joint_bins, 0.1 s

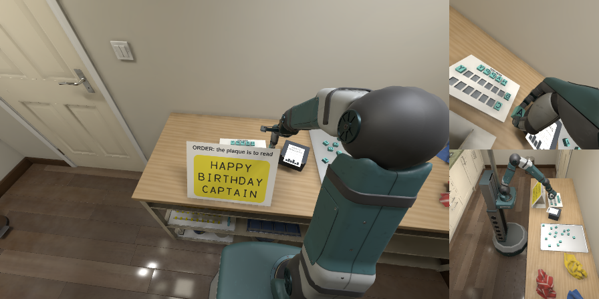R joints -2 17 118 17 9, 552 35 149, -16 9 -98, 98 -9 -17, 10, tips 15 29 124, 16 63 125, 7 44 65. Torso joints 620. Base. Camera 16 182 747, 63 7 -77, 12 -99 0

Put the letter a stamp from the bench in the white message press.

119 138 116 132 132 0 128 128 128 128 128 128 128 128 128 128 128 128 128
